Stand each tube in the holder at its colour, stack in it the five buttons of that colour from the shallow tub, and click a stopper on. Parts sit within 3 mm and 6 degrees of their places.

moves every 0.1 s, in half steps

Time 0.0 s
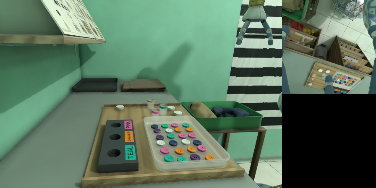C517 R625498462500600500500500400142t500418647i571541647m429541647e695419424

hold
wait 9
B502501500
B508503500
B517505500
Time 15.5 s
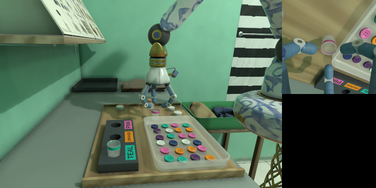C517 R514558404500600500510500401044t500470632i526515632m474515632e571439388

Re497504492
hold
hold
hold
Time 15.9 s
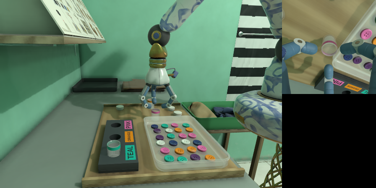C517 R514558404500600500510500400044t500470632i526515632m474515632e571439387

R503514500
R502528499
R500536500
R500532500
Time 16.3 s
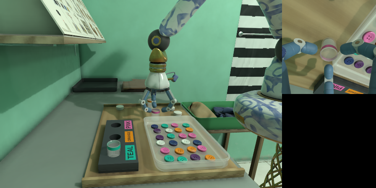C517 R514562404500600500510500400044t500470632i526515632m474515632e569442388

R501520502
R500506500
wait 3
Rt500501500i498499500m502499500
Rt500503500i496498500m504498500
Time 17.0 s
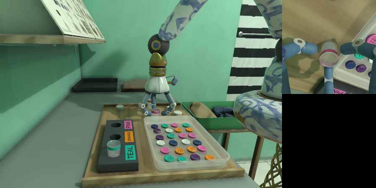C517 R514565404500600500510500400044t500470632i526515632m474514632e567443388

hold
Rt500505500i496498500m504498500
Rt500505500i496498500m504498500
Ri496498500m504498500
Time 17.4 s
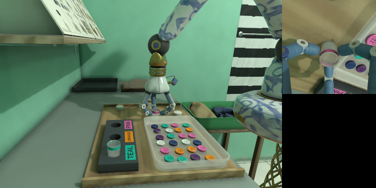C517 R514565404500600500510500400035t500474632i522513632m478512632e567443388

Rt500503500i496498500m504498500
Rt500503500i496498500m504498500
Rt500503500i501500500m500501500
Rt500500499i498499499m502499499
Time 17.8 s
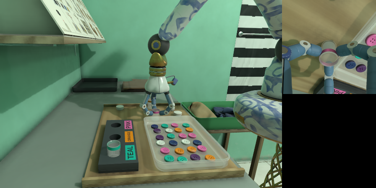C517 R514565404500600500510500400029t500478633i519511633m480511633e567443388

Rt500501498i495497497m505498497
Rt500503497i492495495m508495495
R500496500
R499480498
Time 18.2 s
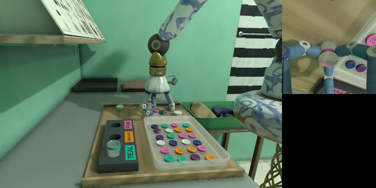C517 R514564404500600500510500400027t500477632i518510632m481510632e567443388

R495460496i493497497m506497497
R480446485
R459446473
R436462457
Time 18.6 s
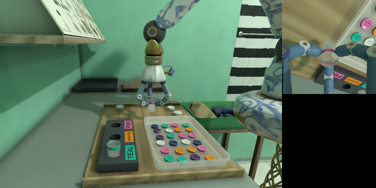C517 R508554400500600500510500400027t500477631i518510632m481510632e570440386

R420482446e469538470
R414492441e459550470
R413494439e457556474
R417494441e457560481
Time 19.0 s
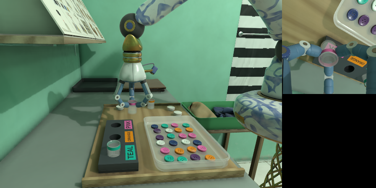C517 R490552387501600500510500400027t500477631i518510632m481510632e563450381

R422496445e458562486
R442508460e469552490
R467518477
R486514490
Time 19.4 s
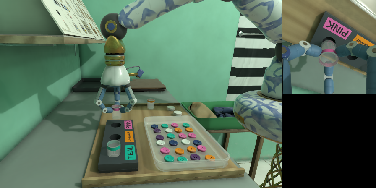C517 R480554380501600500510500400027t500477631i518510632m481510632e556461378

R496506498
R498500501
hold
hold
hold
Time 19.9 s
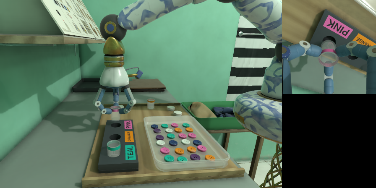C517 R480554380500600500510500400027t500477631i518510632m481510632e555462378

R502514499
R502526499
R500532500
R500528500
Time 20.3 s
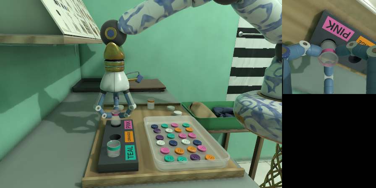C517 R480559380500600500510500400027t500477631i518510632m481510632e554464378

R500528500
R500524500
R500514500
hold
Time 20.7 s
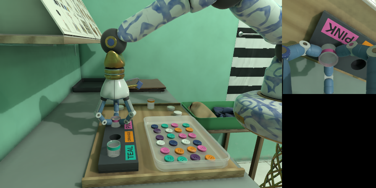C517 R480563380500600500510500400027t500477631i518510632m481510632e553466378

hold
R500502500t500502500i496498498m503499499
Rt500501500i499500500m501500500
Rt500499500i501500500m499500500
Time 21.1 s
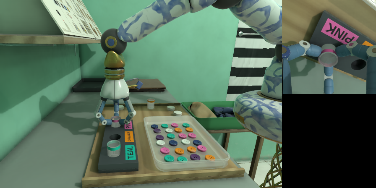C517 R480563380500600500510500400028t500477632i518510632m481510632e553466378

Rt500498500i502501500m499501500
Rt500497500i502501500m498501500
Rt500497500i502502500m498502500
Rt500494500i506504500m494504500
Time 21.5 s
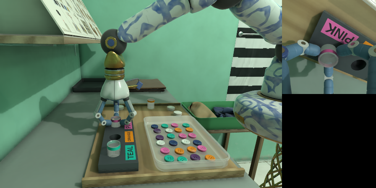C517 R480564380500600500510500400032t500475632i520511632m479511632e553466378

Rt500496500m495503500
hold
Rt500499501
R500486500m500501501
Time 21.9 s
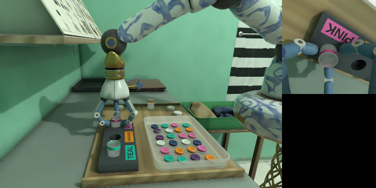C517 R480564380500600500510500400043t500470632i525515632m474514632e553466378

R500464500
R511456519
R530466553
R549480583e525446529
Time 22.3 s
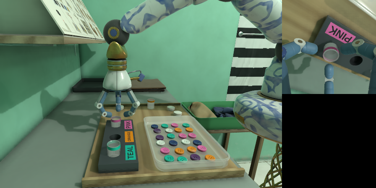C517 R482557384500600500510500400044t500470633i526515632m474515633e556459380

R556490597e526448533
R559496601e523456540
R560498602e522462546
R561496604e521466547
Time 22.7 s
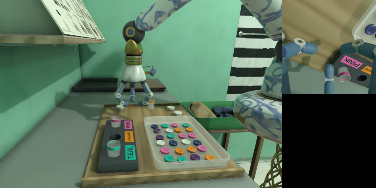C517 R494556405499600500510500400044t500470633i526515632m474515633e561449388

R561496604e519470548
R558498603e518476546
R557498602e516480547
R549504583e512488541
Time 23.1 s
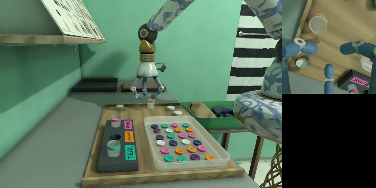C517 R506555426499600500510500400044t500470633i526515632m474515633e566444399

R533514557e502498530
R518518529e496506515
R506510513
hold
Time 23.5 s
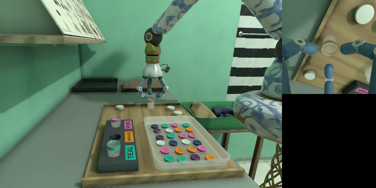C517 R511558435500600500510500400044t500470633i526515632m474515633e566444403

R500500500
hold
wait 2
R500514497
R502530496
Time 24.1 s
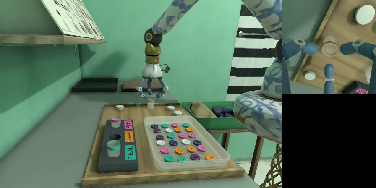C517 R511559435500600500510500400044t500470633i526515632m474515633e565444403

R500536497
R500530500
R500518500
R500508500
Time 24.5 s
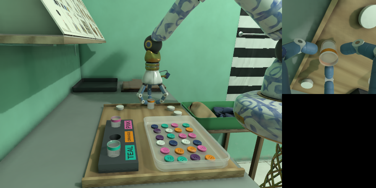C517 R511565434500600500510500400044t500470633i526515632m474515633e563447404

hold
hold
Rt500504500i498499501m503498500
Rt500506500i496498501m505497500
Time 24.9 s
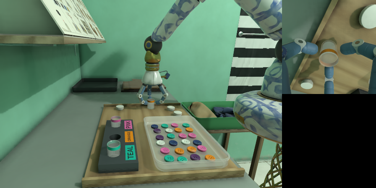C517 R511565434500600500510500400041t500472633i525515633m476514633e563447404

Rt500506500i496498500
Rt500504500i495497500m505497500
Rt500503500i495497500m505497500
Rt500503500m505497500
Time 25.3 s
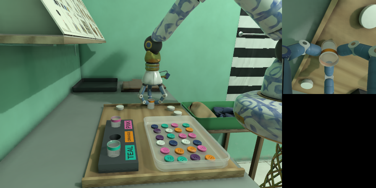C517 R511565434500600500510500400030t500477633i521512633m480511633e563447404

Rt500503500i495497500m505497500
Rt500500499i498499498m502498498
Rt500501498i495497496m505497496
Rt500504496i493496494m508496494
R500496500i493496496
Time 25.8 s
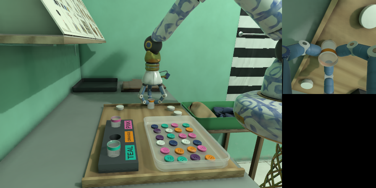C517 R511565434500600500510500400027t500477632i519510632m482510632e563447404

R500476497m507497496
R498456494t500504498
R490442475m506496496
R481442452
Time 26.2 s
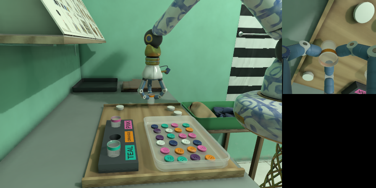C517 R511559433500600500510500400027t500477631i519510632m483510632e566443402

R469460424
R460480406e496504449
R458494398e489514446
R458496395e489516449
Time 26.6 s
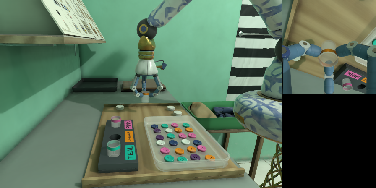C517 R503552414500600500510500400027t500477632i519510632m483510632e567443392

R459496397e489518454
R459496397e488522455
R456496396e488526455
R456496396e486532456
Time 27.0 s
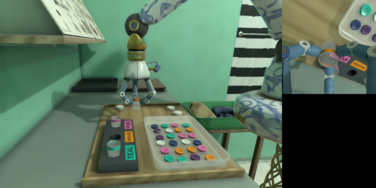C517 R494551392500600500510500400027t500477632i519510632m483510632e564448382

R458496395e485536457
R458496395e483540458
R459498397e481544459
R462502404e480548465
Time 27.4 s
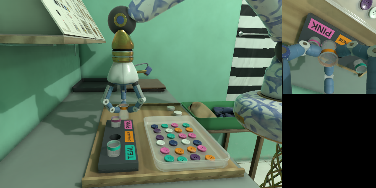C517 R486550371500600500510500400027t500477632i519510632m483510632e560456373

R473516434e483542475
R486526466
R495522489
hold
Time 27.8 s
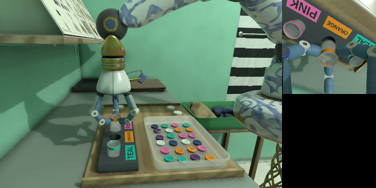C517 R482554361500600500510500400027t500477632i519510632m483510632e558463369

hold
hold
hold
R498514501
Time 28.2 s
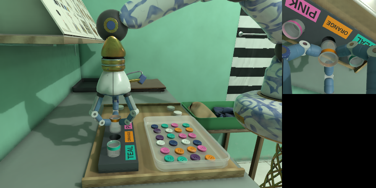C517 R482555361500600500510500400027t500477632i519510632m483510632e558463370

R497528500
R497532500
R500528500i494496497m505495497
R502526499
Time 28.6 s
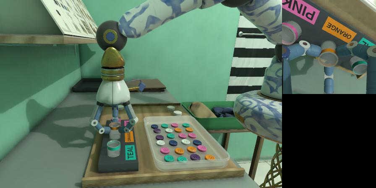C517 R482561361500600500510500400027t500477632i518510632m482509632e556466369

R500524500
R500516500
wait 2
Rt500503499i496497498m505497498
Rt500501499i499499499m502499499
Rt500499500i501500500m499500500
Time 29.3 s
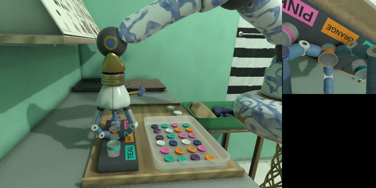C517 R482564361500600500510500400027t500476632i519510632m482509632e555468369

Rt500499500i501501500m499501500
Rt500498500i502501500m498501500
Rt500497500i502501500m498501500
Ri502501500m498501500
Rt500499500i502501500m498501500
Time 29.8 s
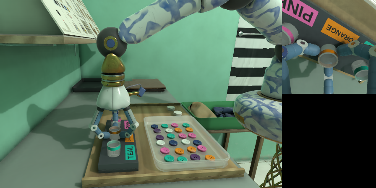C517 R482564361500600500510500400034t500473632i521512632m479511632e555468369

Ri502501500m498502500
Rt500501501i501501500m498502500
R500496500
R500484500
R500472500
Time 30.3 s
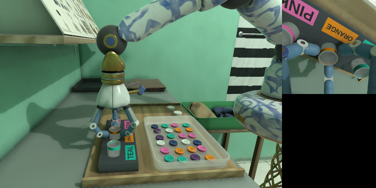C517 R482562361500600500510500400036t500474632i522513632m477513632e556467369

R500466500
R500470500
R500482500
hold
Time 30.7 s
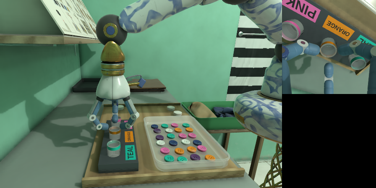C517 R482557361500600500510500400036t500474633i522513632m477513632e557465370

hold
hold
R517494503500510500500t500505500i496498500m504498500
R535490507500520500500
R554492514500528500500t500505500m504498500
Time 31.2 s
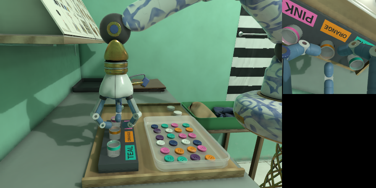C517 R485556361500600500503500400030t500477633i520511632m479512632e559461369

R564500518500532500500t500500499i499500500m501500500e540450487
R570502519500534500500t500502499i497498498m504498498e544450486
R572502515500536500500t500498500i500500501m501500500
R573504517499536498500t500501500i497498499m503498499
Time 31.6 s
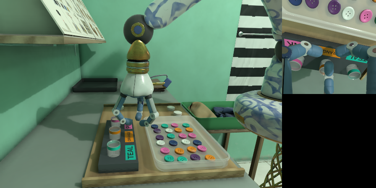C517 R499556365499600500479499402025t500479632i518510631m482510632e568450367

R571504518500536497500t500501501i500500501m500500501
R571504518500536497500t500502499i498499499m502499499
R570504517502534499500t500501501i501500501m500500501
R569506518500534500500
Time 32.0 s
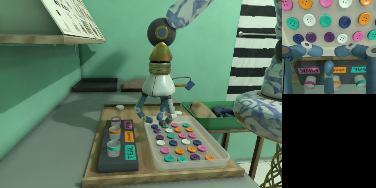C517 R514558369499600500455499411023t500480632i517510632m483510632e576442367

R565510516500534500500e531478493
R545520512500526497500
R523528506500518497500
R508522501
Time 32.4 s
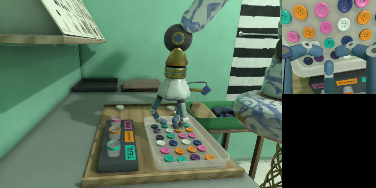C517 R523561371500600500438500421024t500480633i518510633m483510633e580440366

R503508500500504500500
hold
hold
R500518500
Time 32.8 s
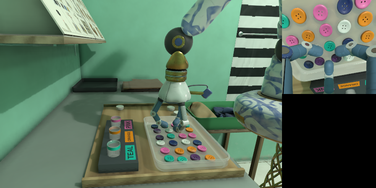C517 R524562372500600500437500423024t500480633i518510633m483510633e579440366

R499536498
R499540498
R499530498
R501518502
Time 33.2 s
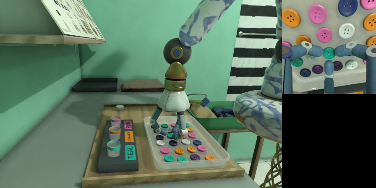C517 R524570371500600500437500423024t500480633i518510633m483510633e575444365

hold
hold
Rt500499500
Rt500503500i497499500m503499500
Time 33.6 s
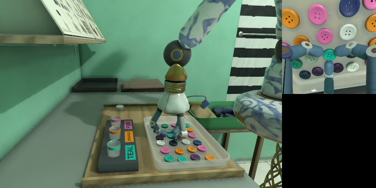C517 R524570371500600500437500423024t500480633i518510633m483510633e575445365

Rt500505500i495498500m504498500
Rm504497500
Rt500500499i499500499m501499499
Rt500501498i496498497m504498497
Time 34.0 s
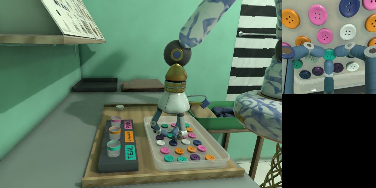C517 R524570371500600500437500423020t500483633i516509634m484509634e575444365

Rt500502497i495497496m506497496
R500498500t500503498m505498497
R500490500
R500480500
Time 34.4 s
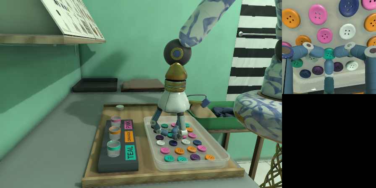C517 R524570371500600500437500423019t500483632i516509632m485509632e575444365

R499458498500498500500i496498498
R494440495
R472438481500496500500
R447446464
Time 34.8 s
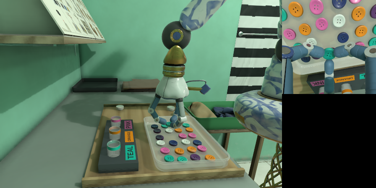C517 R520558369500600499439499421019t500483632i515509632m485509632e580440366

R424466448502494499500e480534472
R412484437500494500500e463554465
R404494430500492500500e452566470
R403496431500494500500
